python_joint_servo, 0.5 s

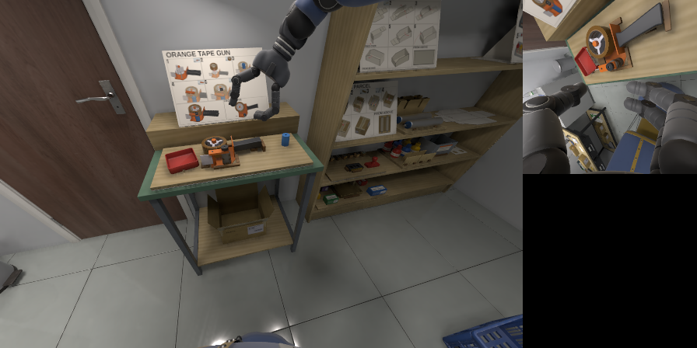R joints 134 30 -116 106 -35 43 -74, 700 67 236, -8 55 -83, -15 -83 -54, 62, tips 0 -51 177, 15 34 162, -15 34 162. Torso joints 447. Base. Camera 140 -1 451, 75 3 -66, 4 -100 0
arm.servo_j([2.337, 0.526, -2.032, 1.852, -0.611, 0.751, -1.293])
arm.gripper.move(0.062)
arm.move_thumb(0.000, -0.051, 0.177)
arm.move_index(0.015, 0.034, 0.162)
arm.move_middle(-0.015, 0.034, 0.162)
torso.move(0.447)
base.move(0.000, 0.000, 0.000)

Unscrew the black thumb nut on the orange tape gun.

arm.servo_j([2.327, 0.425, -1.990, 1.817, -0.767, 0.732, -0.773])
arm.gripper.move(0.037)
arm.move_thumb(0.000, -0.034, 0.164)
arm.move_index(0.015, 0.030, 0.159)
arm.move_middle(-0.015, 0.030, 0.159)
